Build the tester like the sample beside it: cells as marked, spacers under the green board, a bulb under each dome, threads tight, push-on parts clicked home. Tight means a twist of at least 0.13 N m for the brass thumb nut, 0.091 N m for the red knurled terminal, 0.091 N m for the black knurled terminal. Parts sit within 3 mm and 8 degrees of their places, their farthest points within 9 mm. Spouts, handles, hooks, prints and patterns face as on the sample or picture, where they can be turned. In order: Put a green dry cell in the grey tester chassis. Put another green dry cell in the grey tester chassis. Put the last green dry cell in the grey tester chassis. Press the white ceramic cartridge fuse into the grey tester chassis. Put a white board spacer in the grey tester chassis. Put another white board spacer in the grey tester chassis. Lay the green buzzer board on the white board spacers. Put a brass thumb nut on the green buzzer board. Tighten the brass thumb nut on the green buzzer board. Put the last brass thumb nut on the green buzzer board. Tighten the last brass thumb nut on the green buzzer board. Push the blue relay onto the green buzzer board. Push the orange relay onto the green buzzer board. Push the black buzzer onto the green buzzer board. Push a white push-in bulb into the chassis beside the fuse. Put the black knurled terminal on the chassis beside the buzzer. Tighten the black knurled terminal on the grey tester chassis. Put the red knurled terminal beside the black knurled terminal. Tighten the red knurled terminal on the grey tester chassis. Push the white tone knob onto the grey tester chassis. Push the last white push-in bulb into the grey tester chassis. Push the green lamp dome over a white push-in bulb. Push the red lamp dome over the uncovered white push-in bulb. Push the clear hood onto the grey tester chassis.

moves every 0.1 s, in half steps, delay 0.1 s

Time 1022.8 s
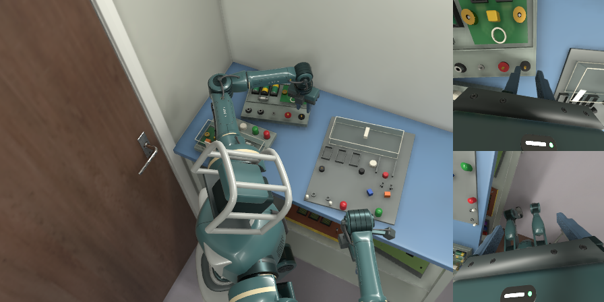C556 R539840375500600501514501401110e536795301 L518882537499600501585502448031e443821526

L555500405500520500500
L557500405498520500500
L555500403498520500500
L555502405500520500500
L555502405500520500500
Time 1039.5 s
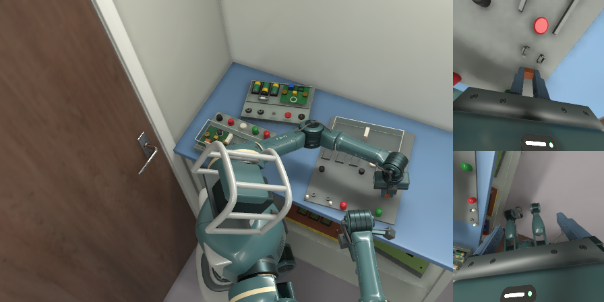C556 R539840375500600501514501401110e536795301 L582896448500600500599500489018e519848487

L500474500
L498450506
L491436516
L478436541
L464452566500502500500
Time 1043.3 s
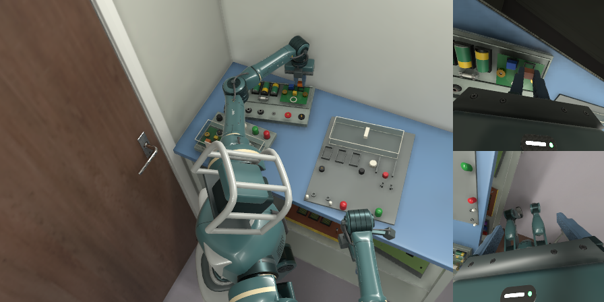C556 R539840375500600501514501401110e536795301 L516882573500600501597500476018e456828527

L500518498
L500522500
L500520500
L500516500
L500514500
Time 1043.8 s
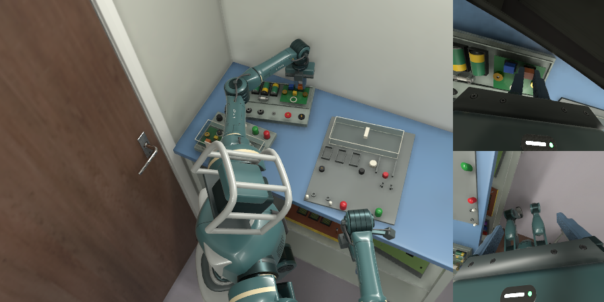C556 R539840375500600501514501401110e536795301 L516887572499600500597501476018e457829527

L500512500
hold
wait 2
L498510500
L498514500
L498518500
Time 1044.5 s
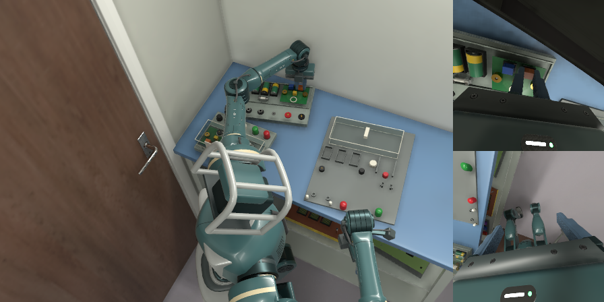C556 R539840375500600501514501401110e536795301 L516888572499600500597500476018e457829527

L498524500
L498528500
L498532500
L498536500
L498542500
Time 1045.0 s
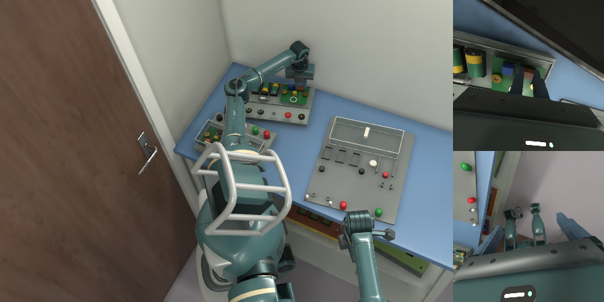C556 R539840375500600501514501401110e536795301 L516889572500600500597500477018e457829527

L502506504500500500500
L500506502500500502500
hold
L500506502500500500500
hold
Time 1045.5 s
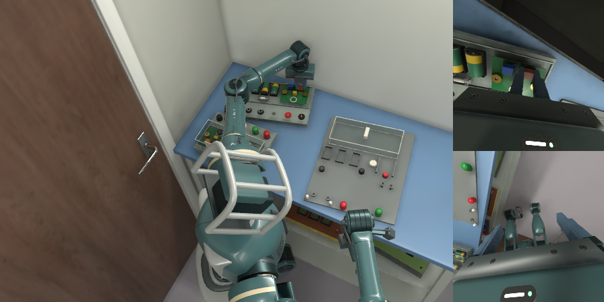C556 R539840375500600501514501401110e536796301 L516889572499600501597501476018e457829527

hold
L498504500
L498502500
hold
hold
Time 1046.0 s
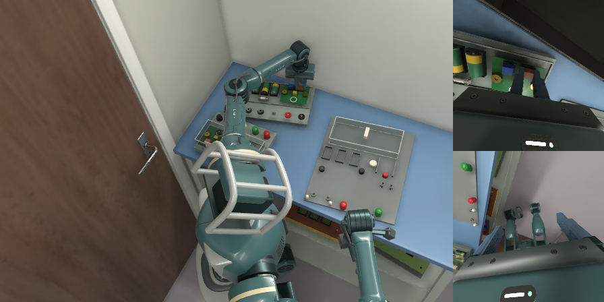C556 R539840375500600501514501401110e536795301 L516889572499600500597501476018e457829527

hold
L498500500500502502510
L498500500500502502507
L500500500500500500500
L500500500
L500494500
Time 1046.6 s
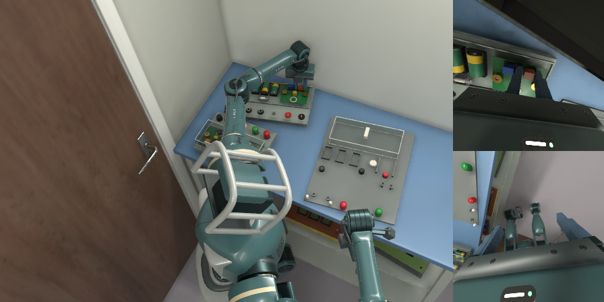C556 R539840375500600501514501401110e536795301 L516889572499600500597501476025e457829527

L500482500
L502474494500500500508
L503472480
L506478456
L508484428
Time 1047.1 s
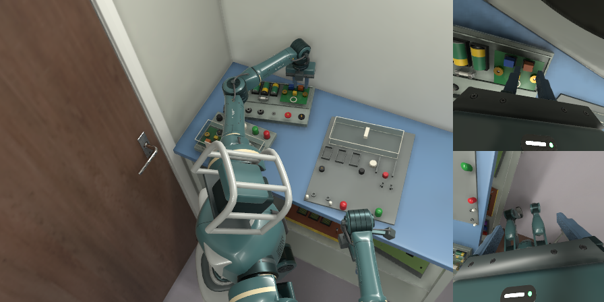C556 R539840375500600501514501401110e536795301 L516883569499600501597501476033e456828527

L511492406498500500500
L512498394
L514500391
L514500389
L514500389
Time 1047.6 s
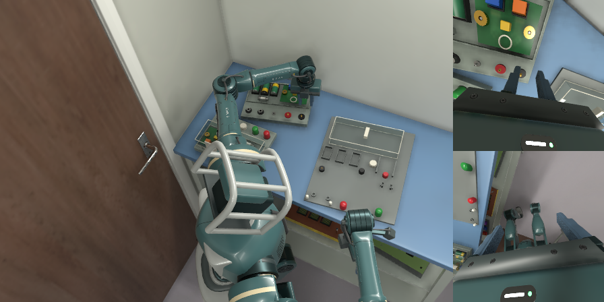C556 R539840375500600501514501401110e536795301 L520882543499600500597501476033e447824526

L514502389
L514502389
L514502389
L514500391
L514500389
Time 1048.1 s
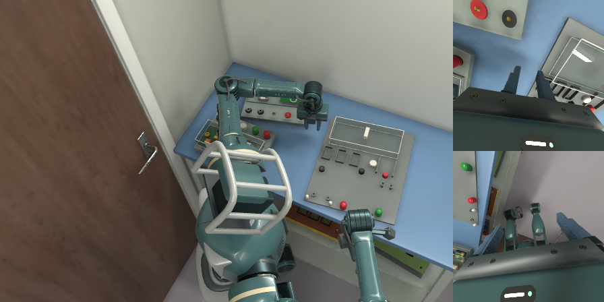C556 R539840375500600501514501401110e536795301 L523882513499600500597501476033e449825527

L514502391
L514506391e562530495
L514516399e562530493
L511528414
L507536440
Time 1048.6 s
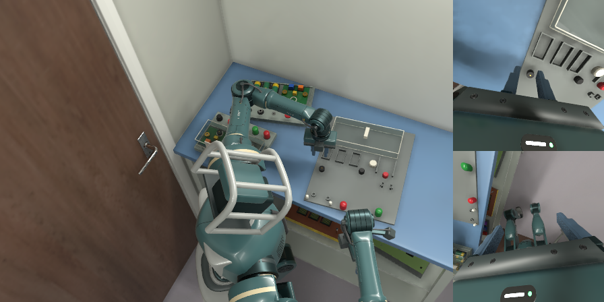C556 R539840375500600501514501401110e536795301 L527884485500600500597501476033e463832526

L504534470
L501524490
hold
L500502500
hold
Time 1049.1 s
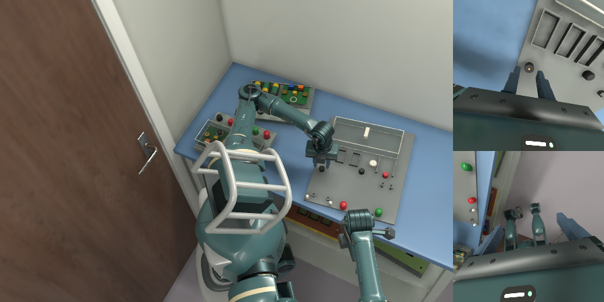C556 R539840375500600501514501401110e536795301 L527890479499600500597501476033e468837525

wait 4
L502506500502500500500
L504512500
L502522500
L500528500
L500526500
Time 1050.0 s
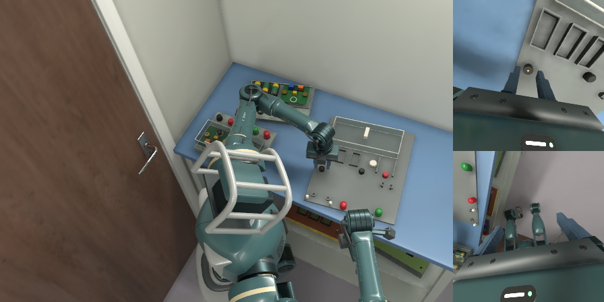C556 R539840375500600501514501401110e536795301 L528893479499600501597501476033e469838524

L500518500
hold
hold
L502500500500500498467
hold
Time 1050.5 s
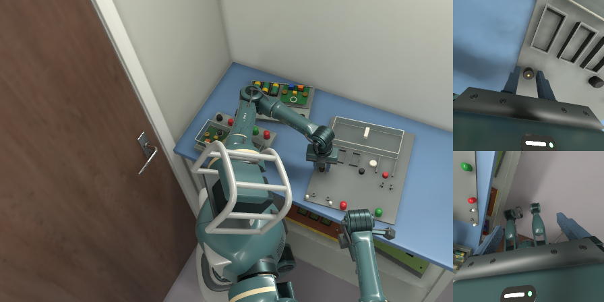C556 R539840375500600501514501401110e536795301 L528897479499600501597501476033e468839524

L500500500
hold
hold
hold
hold
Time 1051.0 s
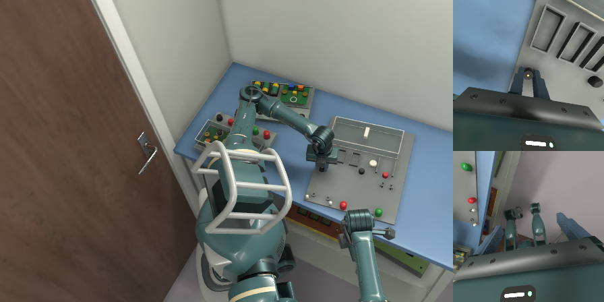C556 R539840375500600501514501401110e536795301 L528897479500600501597500476019e468839524

hold
L500488500
L500474502
L498452508500498500500
L493438520500496502500
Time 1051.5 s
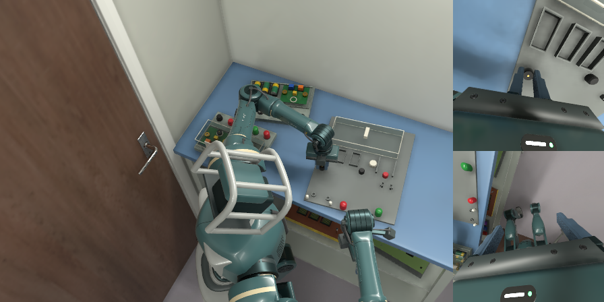C556 R539840375500600501514501401110e536795301 L528893480500600501597500476020e468838525

L487442549500492500500
L482456577500488500500
L477474595500484500500
L474490605500480500500
L472500607500480502500
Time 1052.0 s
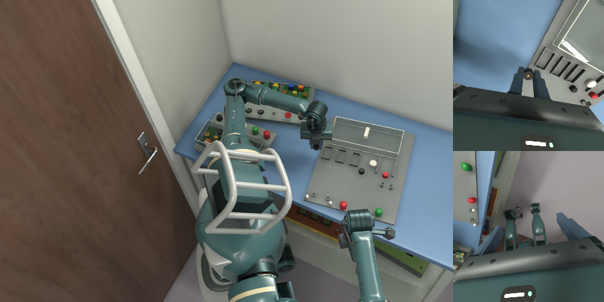C556 R539840375500600501514501401110e536795301 L523881497500600501599500487020e457829527

L474500607502480500500
L474500607502480500500
L472500607500482500500
L474500607500482500500
L474500605502480500500
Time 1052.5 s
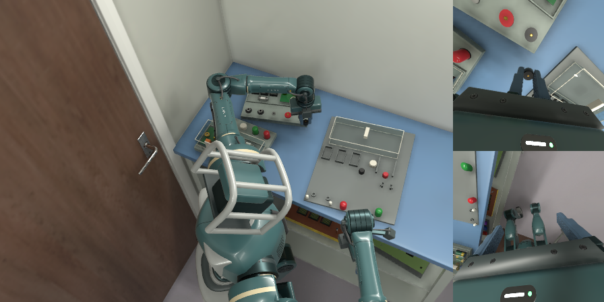C556 R539840375500600501514501401110e536795301 L516881526499600500600501505020e442820526

L474500607502480500500
L474500605502482500500
L475504595500482500500
L479506581500482500500
L487508557502486500500
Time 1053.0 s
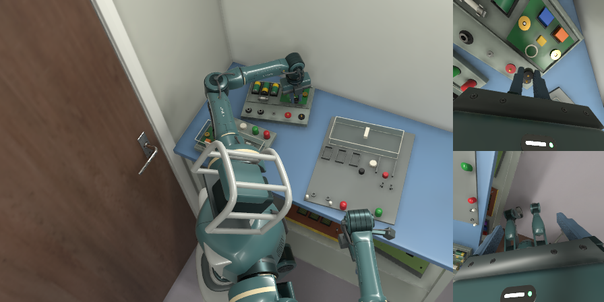C556 R539840375500600501514501401110e536795301 L509882553499600500597501523020e440818525

L492508534502492500500
L497506514502496500500
hold
L500500500
hold
hold
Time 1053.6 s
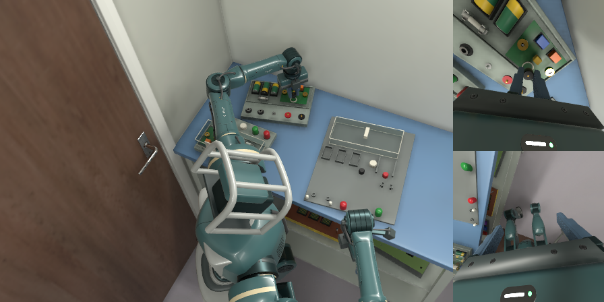C556 R539840375500600501514501401110e536795301 L508883560499600501596501528020e442819525

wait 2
L498508500498500500500
L498518500
L498524500
L500524500
L500520500
L500516500
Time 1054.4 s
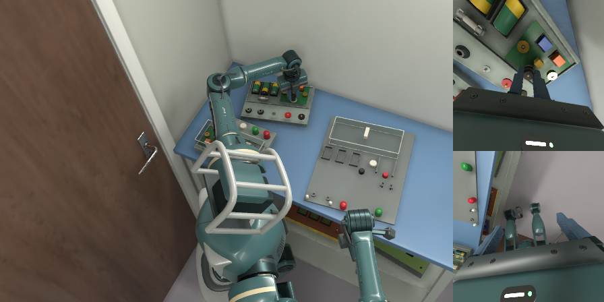C556 R539840375500600501514501401110e536795301 L507887560499600500596501528020e442819526

hold
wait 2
L500508498
L500514498
L500518500
L500524500
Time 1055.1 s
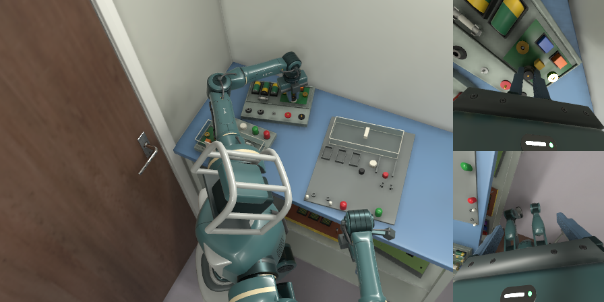C556 R539840375500600501514501401110e536795301 L507889560500600501596500528020e442820526

L500526498
L500532498
L500536498
L500542498
L502506504500500500500
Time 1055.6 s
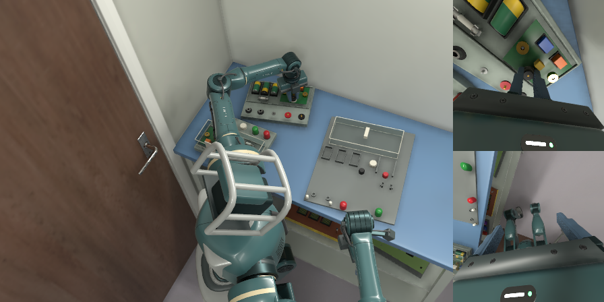C556 R539840374500600501514501401110e536795301 L507889560500600501596500528020e442820526

L500506502498500502500
hold
hold
hold
hold
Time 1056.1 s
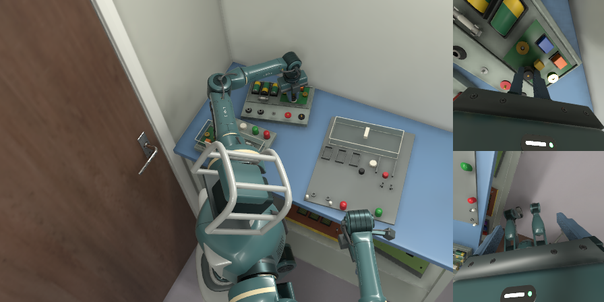C556 R539840375500600501514501401110e536795301 L507889560499600500596501528020e442820526

L500502498
L500500498
hold
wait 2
L500500498500502500510
L500500498500502500507
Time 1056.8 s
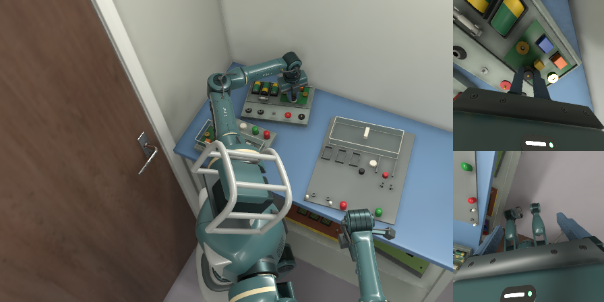C556 R539840375500600501514501401110e536795301 L507889560499600501596501529020e442820526

L500500498498500500500
hold
L500494500
L500482500
L500474494
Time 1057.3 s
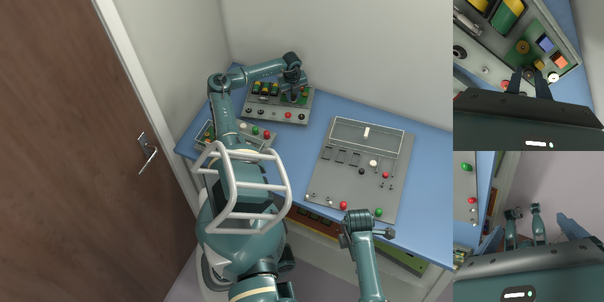C556 R539840375500600501514501401110e536795301 L507889559499600500596501528027e442820526

L503472484
L508478460500502500500
L516486433500504500500
L519494411500504500497
L522498397500506500500
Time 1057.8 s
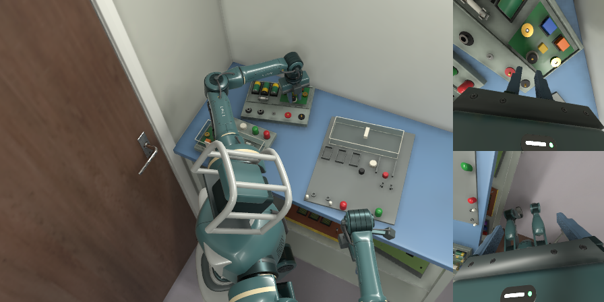C556 R539840375500600501514501401110e536795301 L509883551499600500596501527027e440817525

L522500391500506500500
L522502391498506502500
L522502391498508502500
L522500389498508500500
L522500389500506500500
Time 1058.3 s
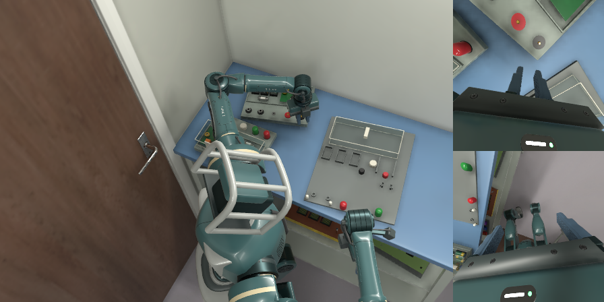C556 R539840375500600501514501401110e536795301 L515883522499600500598501521024e441818525

L522500391500506500500
L524500391498508500500
L524500391498508500500
L522500389498506500500e576554496
L522500389500506500500e589550489
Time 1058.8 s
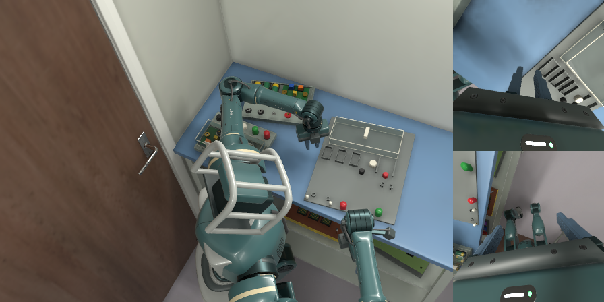C556 R539840375500600501514501401110e536795301 L521882493499600500599501514024e455829527

L522502391500508500500
L522502391500508500500
L522502391500506500500
L522502391498506500500e605536450
L522506395498508500500e599508451
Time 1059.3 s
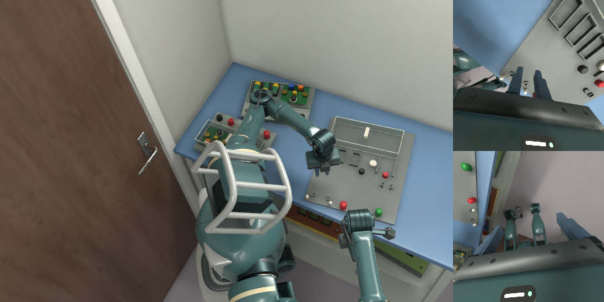C556 R539840375500600500514501401110e536795301 L527883464500600501600500509024e481843520

L519516409500508500500e585496455
R500500500 L514522435e556502463
L506526462498504500500
L503520484
L500510496
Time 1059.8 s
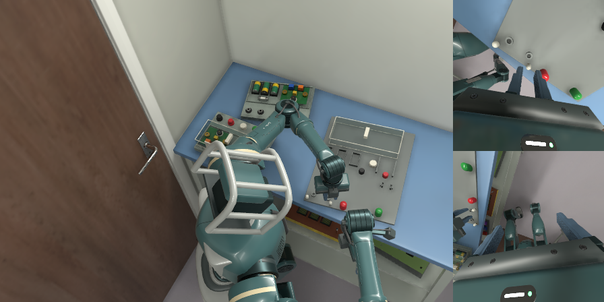C556 R539840375500600501514501401110e536795301 L531887443499600501600501503024e500845509

L500502500500500500500
hold
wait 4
L500506500
L500514502
L500526502
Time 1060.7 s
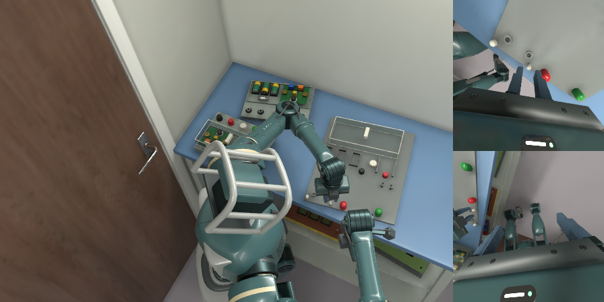C556 R539840375500600501514501401110e536795301 L531888442500600500600500503024e500846509

L500532502500498498500
L500528500
L500518500
L502508500
hold
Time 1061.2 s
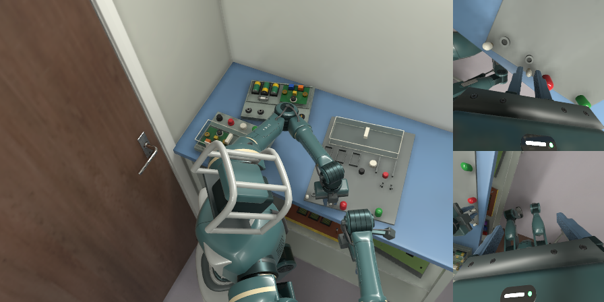C556 R539840375500600501514501401110e536795301 L531895443500600500600500503024e498849509

hold
L500500500500500500476
hold
hold
hold
hold
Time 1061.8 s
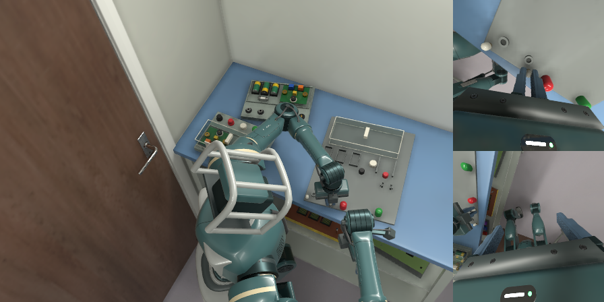C556 R539840375500600501514501401110e536795301 L532895443500600500600500503011e498849509

hold
hold
hold
L500488500
L500474500
L500448500
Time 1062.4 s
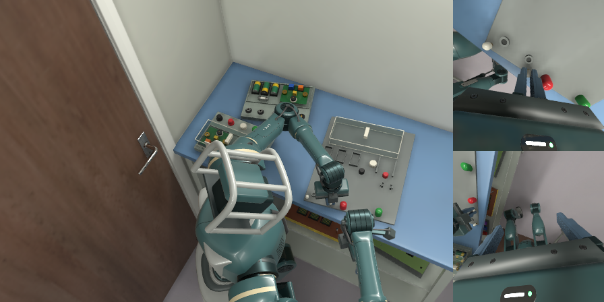C556 R539840375500600501514501401110e536795301 L532894443500600500600500503009e498849509

L498426500e518456503
L500408500e522424507
L498402506e516414509
L491414526e491446518
L479434551e460474532
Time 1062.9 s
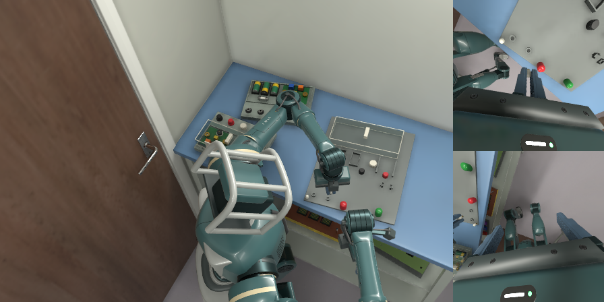C556 R539840375500600501514501401110e536795301 L531872444501600500600499503009e502834510

L470458578
L465478594
L460494600
L458500600
L454500600
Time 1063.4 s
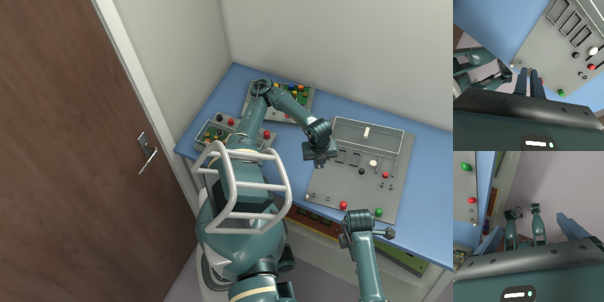C556 R539840375500600501514501401110e536795301 L522864466500600500600500503009e481829522

L452500598
L450500597
L448500597
L447500595
L447500595e393472476
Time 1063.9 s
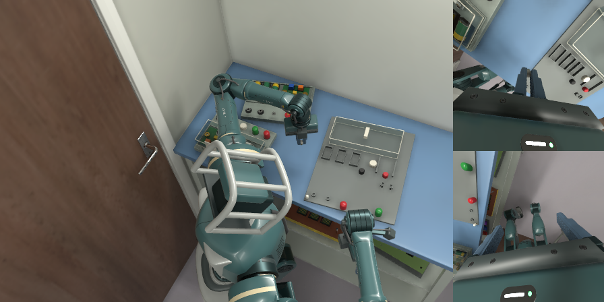C556 R539840375500600501514501401110e536795301 L509864492500600500600500503009e446822526

L445500595e403482471
L445500595
L443500595
L441500593
L443500591
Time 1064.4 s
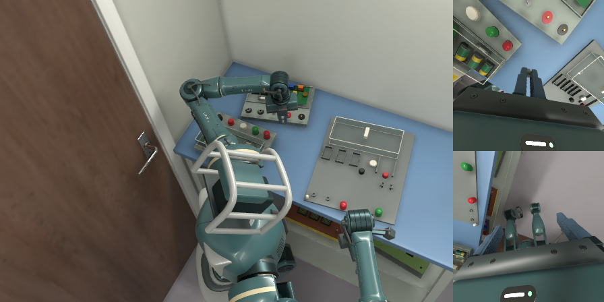C556 R539840375500600501514501401110e536795301 L494864518500600500600500503009e421816518

L441500593
L441502591e471500480
L443508589
L449526581
L456544570
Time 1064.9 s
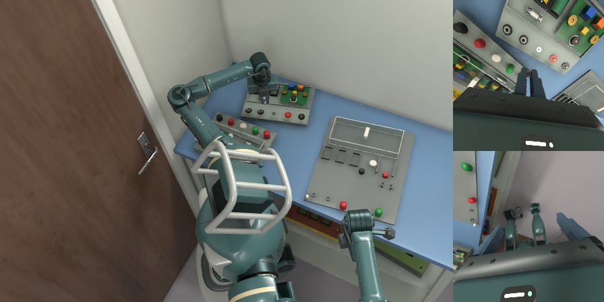C556 R539840375500600501514501401110e536795301 L478865542500600500600500503009e410814512

L474560543
L487568519
L498556506
L500536500e504510504
L502518498
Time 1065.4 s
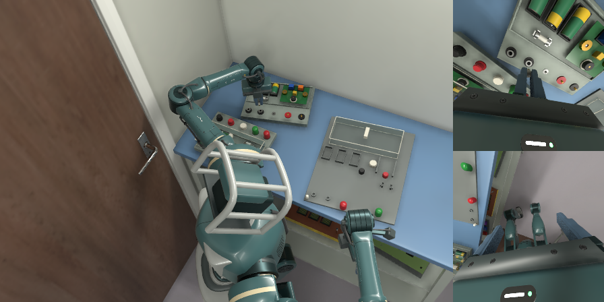C556 R539840375500600501514501401110e536795301 L473880550499600500600501503009e410814511

hold
hold
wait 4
L500506502
L500516502
L500526502
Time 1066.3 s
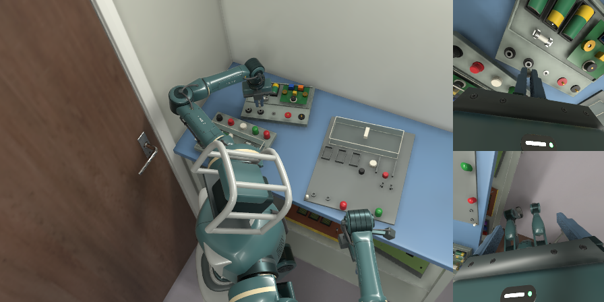C556 R539840375500600501514501401110e536795301 L473882550499600500600501503009e410815512

L500532500
L500530500
L500522500
L500518500
L500514500
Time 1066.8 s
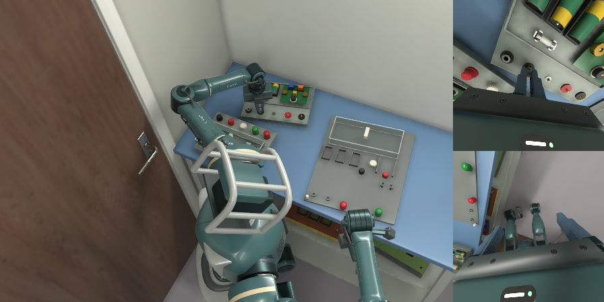C556 R539840375500600501514501401110e536795301 L473889550499600500600501503009e411815512

L500508500500500502500
hold
hold
hold
L500512500
L500516500
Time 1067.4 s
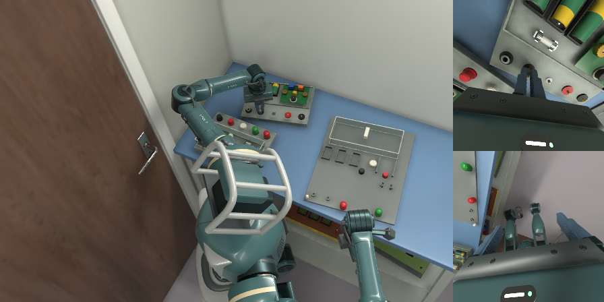C556 R539840375500600501514501401110e536795301 L473890550499600500600501503009e412815513

L500522500
L500526500
L500532500
L500536500
L500504504
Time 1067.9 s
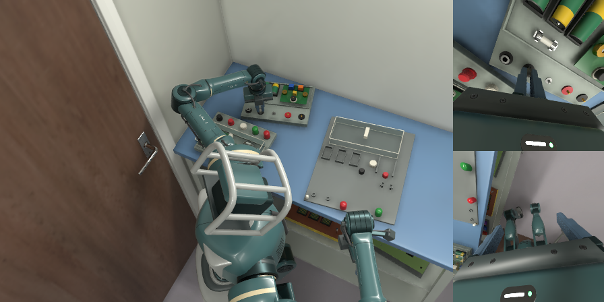C556 R539840374500600501514501401110e536795301 L473890550499600501600501503009e412815513

L500504502
hold
hold
hold
hold
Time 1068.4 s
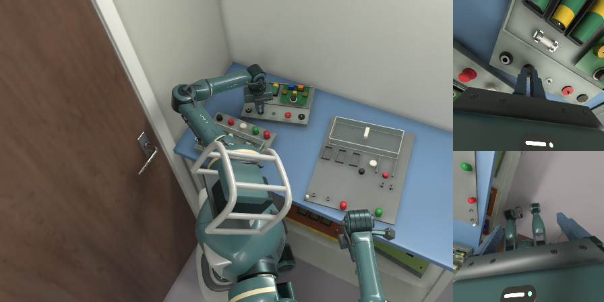C556 R539840375500600501514501401110e536795301 L473890550498600500600502503009e412815513

L500500500
L500498500
hold
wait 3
L500498500500500500510
L500500500500500500509
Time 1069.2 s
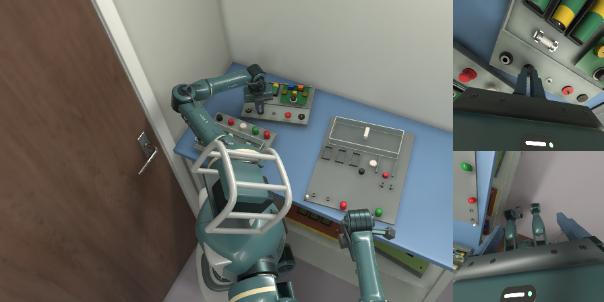C556 R539840375500600501514501401110e536795301 L473890550499600500600501503009e412815513

hold
hold
L500498500
L500488500
L500478498500500500515
